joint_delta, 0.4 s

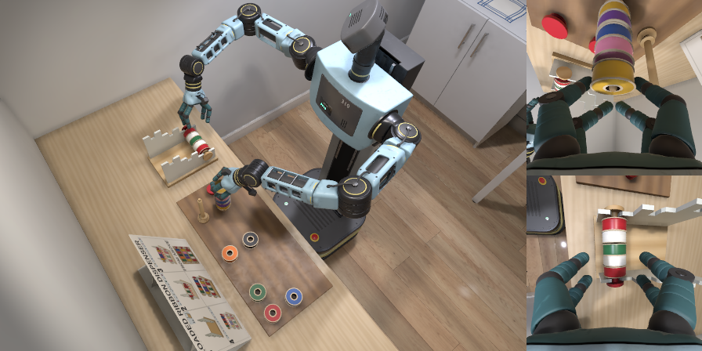R joints 66 86 -73 102 103 -65 9, 470 -377 152, 24 33 -91, 97 0 26, 66, tips 19 -41 131, 19 41 131, -19 41 131, -19 -42 131. L joints 96 19 -108 87 -91 35 102, 561 -75 171, 34 -55 -77, 85 53 -1, 49, tips 19 31 131, 19 -34 131, -19 -9 126, -19 9 126. Torso joints 692. Base. Camera 860 524 1333, -33 -40 -86, -81 59 4

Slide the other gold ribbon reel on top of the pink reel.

R500500500500500500500501t500500500m500500500r500500500 L491498494497489490504486t500494500i500511499m500486505r500514505 B500500500
